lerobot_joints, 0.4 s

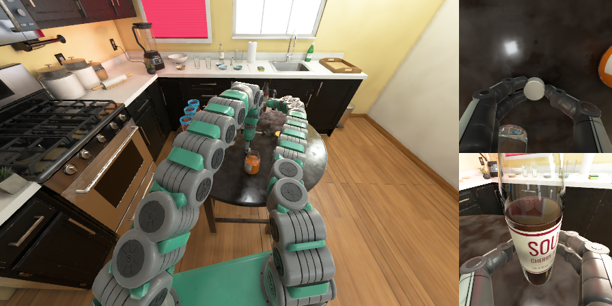R joints 5 28 15 2 63 17 15, 1023 -473 74, 91 24 -33, 25 -97 0, 45, tips 0 -31 144, 12 31 146, -12 32 146. L joints -42 19 3 8 -3 30 11, 618 -239 16, 0 0 -100, -89 46 0, 21, tips 0 19 144, 12 -19 146, -12 -19 146. Camera 30 -17 590, 70 -14 -70, -20 -98 0
{"right_j1.pos": 4.8, "right_j2.pos": 28.1, "right_j3.pos": 14.7, "right_j4.pos": 1.6, "right_j5.pos": 63.0, "right_j6.pos": 17.1, "right_j7.pos": 14.8, "right_grip.pos": 36, "right_thumb_x.pos": 0.0, "right_thumb_y.pos": -30.7, "right_thumb_z.pos": 144.1, "right_index_x.pos": 11.5, "right_index_y.pos": 30.8, "right_index_z.pos": 145.7, "right_middle_x.pos": -11.5, "right_middle_y.pos": 32.5, "right_middle_z.pos": 146.0, "left_j1.pos": -42.4, "left_j2.pos": 19.3, "left_j3.pos": 2.6, "left_j4.pos": 8.2, "left_j5.pos": -2.7, "left_j6.pos": 29.7, "left_j7.pos": 10.8, "left_grip.pos": 17, "left_thumb_x.pos": 0.0, "left_thumb_y.pos": 19.4, "left_thumb_z.pos": 144.3, "left_index_x.pos": 11.5, "left_index_y.pos": -19.2, "left_index_z.pos": 146.0, "left_middle_x.pos": -11.5, "left_middle_y.pos": -18.7, "left_middle_z.pos": 145.8}

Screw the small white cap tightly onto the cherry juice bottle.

{"right_j1.pos": 4.5, "right_j2.pos": 27.2, "right_j3.pos": 15.2, "right_j4.pos": 2.1, "right_j5.pos": 62.0, "right_j6.pos": 17.3, "right_j7.pos": 14.2, "right_grip.pos": 24, "right_thumb_x.pos": 0.0, "right_thumb_y.pos": 1.8, "right_thumb_z.pos": 131.0, "right_index_x.pos": 11.5, "right_index_y.pos": 4.2, "right_index_z.pos": 137.4, "right_middle_x.pos": -11.5, "right_middle_y.pos": 5.2, "right_middle_z.pos": 137.5, "left_j1.pos": -42.6, "left_j2.pos": 18.7, "left_j3.pos": 2.4, "left_j4.pos": 7.5, "left_j5.pos": -2.7, "left_j6.pos": 31.3, "left_j7.pos": 14.6, "left_grip.pos": 5, "left_thumb_x.pos": 0.0, "left_thumb_y.pos": -12.4, "left_thumb_z.pos": 126.5, "left_index_x.pos": 11.5, "left_index_y.pos": 8.9, "left_index_z.pos": 133.1, "left_middle_x.pos": -11.5, "left_middle_y.pos": 7.5, "left_middle_z.pos": 133.6}
